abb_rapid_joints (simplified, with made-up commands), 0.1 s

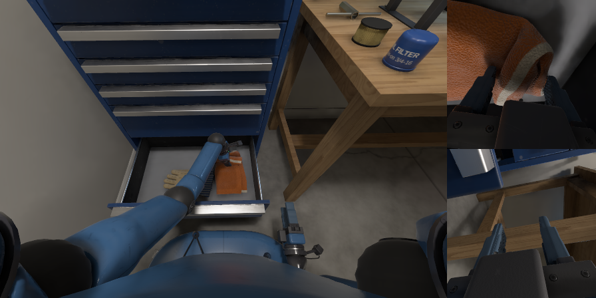R joints -77 -56 118 -95 -80 28, 299 -238 204, 100 -3 0, 0 0 100, 50. L joints -20 31 53 10 -68 108, 621 -26 46, 20 -25 -95, 98 4 20, 71. Torso joints 116. Base. Head 0 55. Camera 102 0 871, 57 0 -82, 0 -100 0
T_ROB_R: MoveAbsJ [-76.7,-55.9,118.0,-95.4,-79.8,28.4], v10, fine, tool0;
T_ROB_R: g_MoveTo 50.4;
T_ROB_L: MoveAbsJ [-20.4,30.7,53.2,10.4,-67.8,108.5], v10, fine, tool0;
T_ROB_L: g_MoveTo 71.4;
Set_torso [116.2];
Set_base [0.0,0.0,0.0];
Set_head [0.0,54.9];

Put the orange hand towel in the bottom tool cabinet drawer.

T_ROB_L: MoveAbsJ [-21.1,28.8,56.3,8.5,-64.7,108.8], v150, fine, tool0;
Set_base [-0.1,0.1,0.0];
